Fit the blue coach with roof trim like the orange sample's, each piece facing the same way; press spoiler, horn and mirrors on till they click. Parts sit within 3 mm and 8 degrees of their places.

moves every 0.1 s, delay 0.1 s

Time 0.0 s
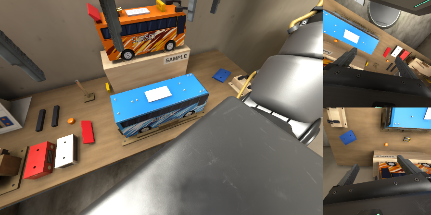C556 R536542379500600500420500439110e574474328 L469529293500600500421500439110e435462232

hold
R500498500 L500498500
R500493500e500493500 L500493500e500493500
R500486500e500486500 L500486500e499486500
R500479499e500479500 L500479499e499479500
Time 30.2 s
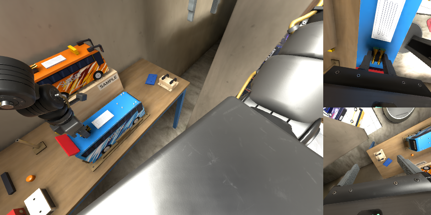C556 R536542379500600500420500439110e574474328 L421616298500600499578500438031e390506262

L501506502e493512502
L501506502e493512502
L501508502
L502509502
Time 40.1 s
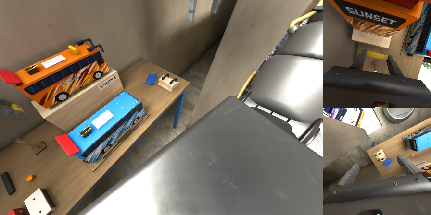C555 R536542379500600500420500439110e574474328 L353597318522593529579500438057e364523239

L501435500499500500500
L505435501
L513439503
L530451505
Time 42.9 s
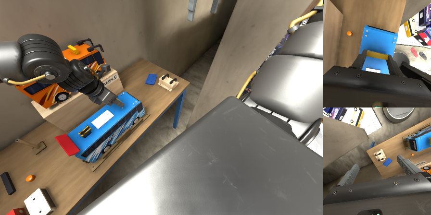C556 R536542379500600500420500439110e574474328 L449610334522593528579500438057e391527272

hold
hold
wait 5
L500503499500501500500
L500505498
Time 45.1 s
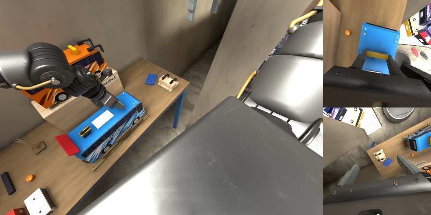C555 R536542379500600500420500439110e574474328 L449614333522593528578500438057e391530273

hold
hold
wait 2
R500501497500500500460 L500495499
R501503493500500500460e505497494 L499489499
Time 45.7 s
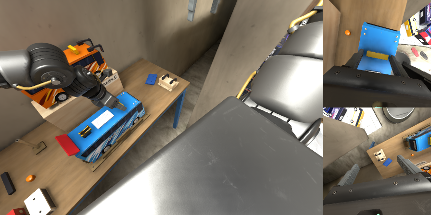C556 R536542379500600500420500439110e574474328 L449615333522593528578500438076e391530273

R503507484500500500460e513497489 L497474498499500501500
R505510475500500500460 L493461494498500502500
R507513468500500500460 L480456485496500504500
R507514466500500500460 L468462476494500505500
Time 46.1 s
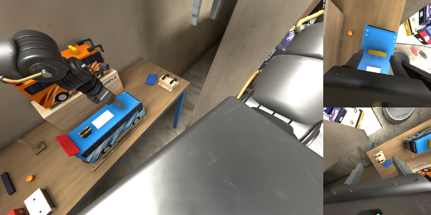C556 R537545373500600500420500439077e580474324 L448606332521594527578500438076e392523271

R506515465500500500473 L456473469492500506500
R505515465 L450483465491500506500
R506516465 L447492463490500507500
R506515466 L448496462490500508500e485484474
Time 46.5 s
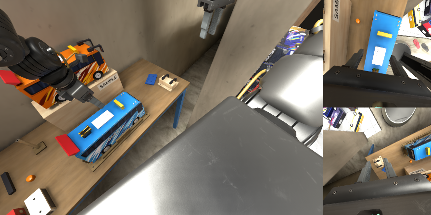C556 R539551360500600500420501439036e591478321 L432593321514597518578500438076e385512261

R506513471 L449499463491500507500e485487474
R505510478 L450500465492500507500
R502506486 L455501468493500505500
R500502493 L461501473495500504500
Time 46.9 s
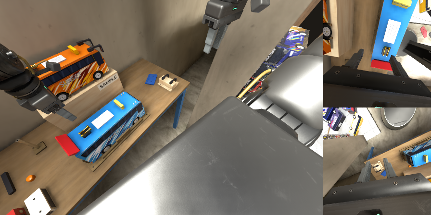C555 R542556348500600500420500439036e599482319 L411592307505600506578500438076e378507250

L471501480496500503500
R500500499 L480500486e496492487
L489499492e501490492
L495500496e503491496
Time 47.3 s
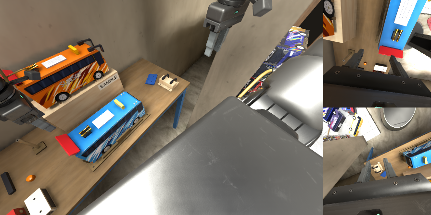C555 R542557346500600500420500439036e601482319 L399593298501600500578500438076e375506243

hold
hold
L500500500
hold
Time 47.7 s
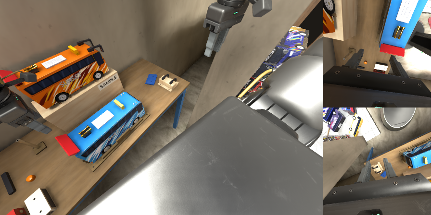C555 R542557346500600500420500439036e600483319 L397593297500600500578500438076e375503242

hold
R501500500
R501501501500500501500
R503501502500500502500
R505502503499500503500e510507498
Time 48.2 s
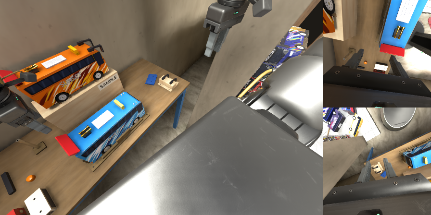C555 R542557346500600500420500439036e601483319 L397593297500600500578500438076e375503242

R507502504499500505500e513509496
R509504505499500506500e517513496
R510506506499500507500e521517497
R511508507499500508500e524522498
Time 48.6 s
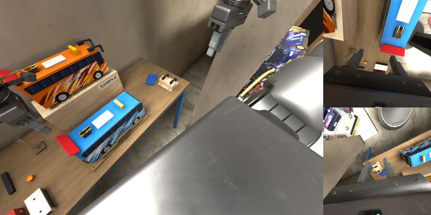C555 R545558348493600499421494439036e606487318 L397593297500600500578500438076e375503242

R511510507498499510500e526527498
R510513507498498511500e526531499
R509517508498497512500e526535501
R507520508498496513500e525538502
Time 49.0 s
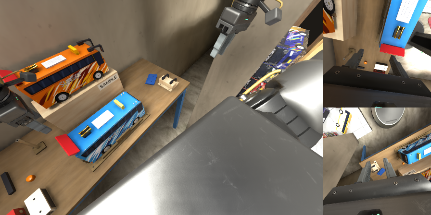C556 R549562350480598496423482439036e616497317 L397592297500600500578500438076e375503242

R503522508498494513500
R498525508498492514500
R493527507498491514500
R487530506498489514500e509550517
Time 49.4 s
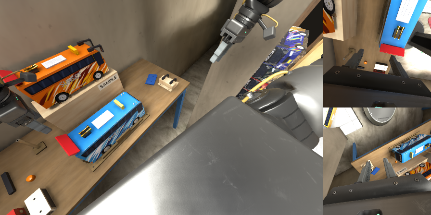C555 R550571354462592491433466434036e625514319 L397593297500600500578500438076e375503242

R481530506499487513500e502550523
R474531505500484513500e497550527
R468529504501483512500e489545530
R463528502502481511500e483541533
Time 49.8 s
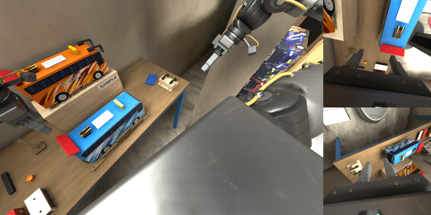C555 R543583356448583481454454424036e626534328 L397592297500600500578500438076e375503242

R459525500504480510500e476535534
R457522498505479509500e471529535 Le500500500
R456519497506477507500e465520536
R454517497509475506500e459513539
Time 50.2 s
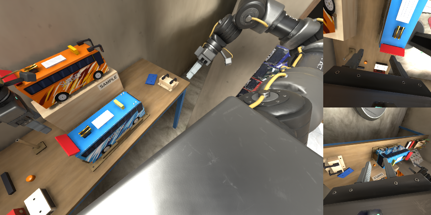C556 R528594356443576469483452414036e618549341 L397592297500600500578500438076e375503242

R454515497510474504500e454503537
R460512497511476502500e456495531
R465509498512476500500e455486530
R471507500513477499500e456479524
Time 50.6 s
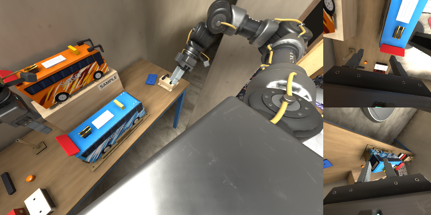C556 R510600355451577460518464409036e600551356 L398593297500600500578500438076e375503242

R476505503514478497500e457475521
R481503507515479496500e460470516
R485501509515480495500e461465511
R490498513516482494500e466464507
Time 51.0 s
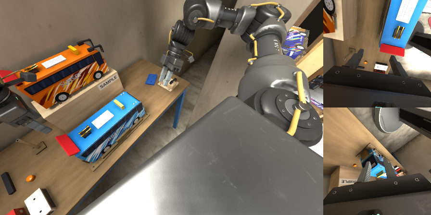C556 R500602356466586462545480413036e583542365 L397593297500600500578500438076e375503242

R494495516516483493500e467462503
R498493518515485493500e471462499
R501492519514487493500e475464496
R503490519513489493500e479467494
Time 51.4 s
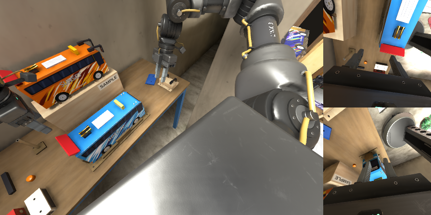C555 R497601363482595475564492424036e569526366 L397593297500600500578500438076e375503242

R505488519512491493500e482469493
R506488519511492494500e485472492
R506488517510493494500e487476492
R505490514508495495500e490481493
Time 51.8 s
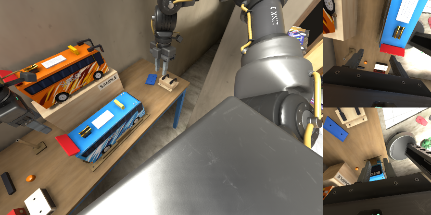C555 R499596371493599490574498433036e562514363 L397593297500600500578500438076e375503242

R504491511506497496500e492485494
R504494508504498497500e495489495
R502496504e497493497
R501498501501499500500
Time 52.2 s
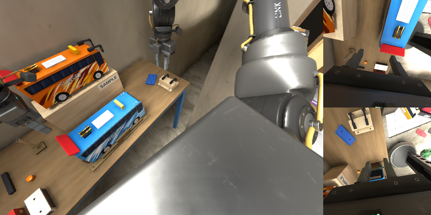C555 R501593375500600499577500437036e559507361 L398593297500600500578500438076e375503242

hold
hold
R500500500
hold
R500501502
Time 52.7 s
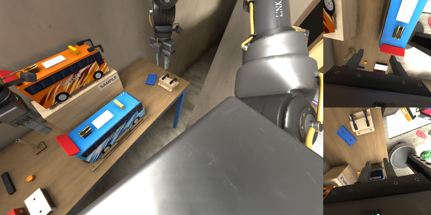C556 R501592376500600500578500437036e559507361 L397593297500600500578500438076e375504242

R500504505
R501512514
R502523525
R503532536
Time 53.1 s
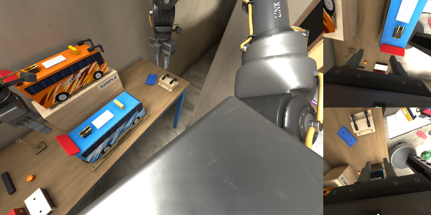C555 R501594378500600500578500437036e558508361 L397593297500600500578500438076e375504242

R503537544
R503539546e484531513
R504541545501500499500e482536513
R503543543e481540512
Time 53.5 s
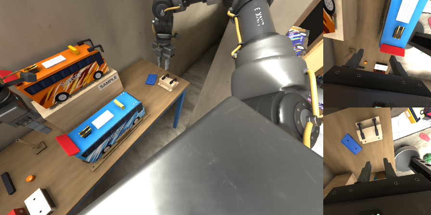C556 R502608394500600499578500437036e553518366 L397593297500600500578500438076e375503242

R503544541e479541510
R502543534e480541508
R501541525
R501535515
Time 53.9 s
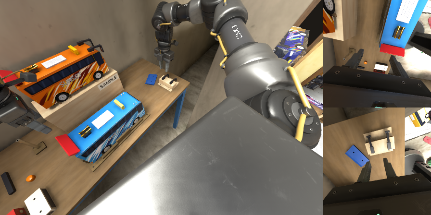C556 R503626410501600499578499437036e544534370 L397593297500600500578500438076e375504242

R500527507
R500517502
R499509500e501512501
R499503500
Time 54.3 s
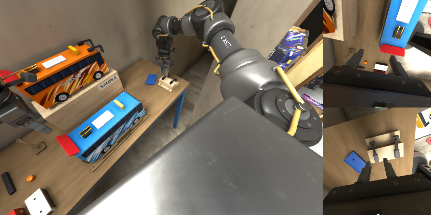C556 R504638414501600500578499437036e540543371 L397593297500600500578500438076e375504242

hold
R500500500
hold
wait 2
R499502500
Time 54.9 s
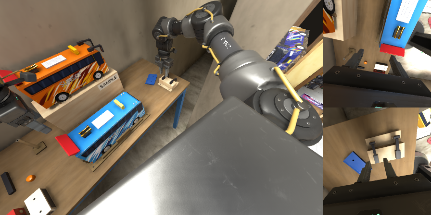C555 R504638414501600500578500437036e541545371 L397593297500600500578500438076e375503242

R499504500
R498510500500500501500
R499515500
R500517500
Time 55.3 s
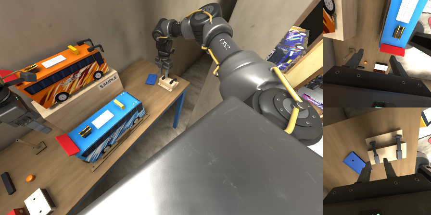C555 R503641415500600500578500437036e540546371 L398593297500600500578500438076e375503242

R500515501
R500510500
R500505500
R499501500
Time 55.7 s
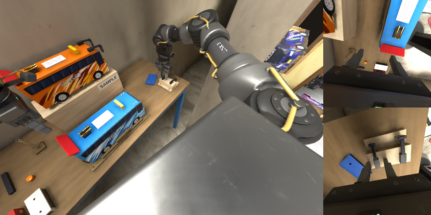C556 R503646415500600500578500437036e539551371 L397593297500600500578500438076e375503242

hold
R500500499
R500500499500500500464
R500500500
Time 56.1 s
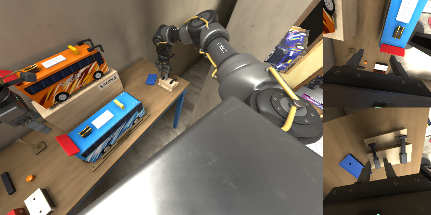C556 R503647414500600500578500437036e539551371 L397593297500600500578500438076e375503242

hold
hold
hold
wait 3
R500496500
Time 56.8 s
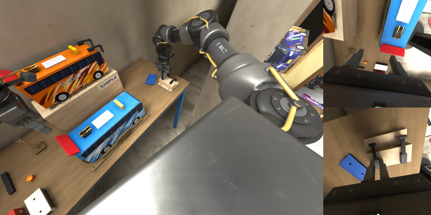C556 R503647415500600500578500437013e539551371 L397593297500600500578500438076e375503242

R500489499
R499473498
R497458496
R492449490
